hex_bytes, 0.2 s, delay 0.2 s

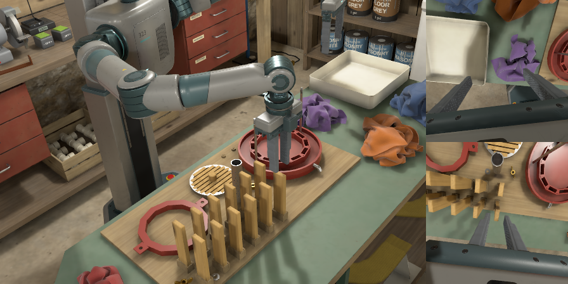R 109 760 951, 0 100 0, 71 -1 71, 34. L 369 710 1562, 0 100 0, -51 0 -86, 128. Base. Camera 967, -5 58 81, 100 9 0

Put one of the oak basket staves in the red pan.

7FC7FB926800800800BC6800800800800800800000800800800
